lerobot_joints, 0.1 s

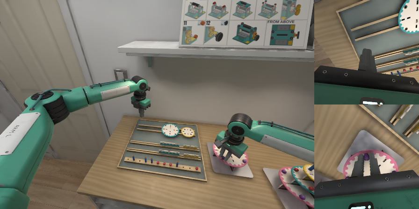R joints 78 53 -86 112 81 -88 104, 532 -252 83, 0 -1 -100, 70 71 -1, 14. L joints 92 31 -93 76 92 -88 17, 704 196 149, -1 -1 -100, -46 -89 1, 0. Torso joints 663. Base. Camera 144 13 613, 82 13 -55, 15 -99 0
{"right_j1.pos": 78.2, "right_j2.pos": 53.0, "right_j3.pos": -86.0, "right_j4.pos": 112.4, "right_j5.pos": 80.8, "right_j6.pos": -88.1, "right_j7.pos": 104.1, "right_grip.pos": 13, "left_j1.pos": 91.7, "left_j2.pos": 31.4, "left_j3.pos": -93.4, "left_j4.pos": 75.8, "left_j5.pos": 92.4, "left_j6.pos": -87.8, "left_j7.pos": 16.8, "left_grip.pos": 0, "t1.pos": 663.0, "forward.pos": 0.0, "left.pos": 0.0, "turn_left.pos": 0.0}

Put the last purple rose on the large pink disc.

{"right_j1.pos": 78.0, "right_j2.pos": 53.0, "right_j3.pos": -86.1, "right_j4.pos": 112.3, "right_j5.pos": 80.6, "right_j6.pos": -87.8, "right_j7.pos": 104.1, "right_grip.pos": 8, "left_j1.pos": 91.7, "left_j2.pos": 31.4, "left_j3.pos": -93.4, "left_j4.pos": 75.8, "left_j5.pos": 92.4, "left_j6.pos": -87.8, "left_j7.pos": 16.8, "left_grip.pos": 0, "t1.pos": 662.9, "forward.pos": 0.1, "left.pos": 0.1, "turn_left.pos": 0.0}
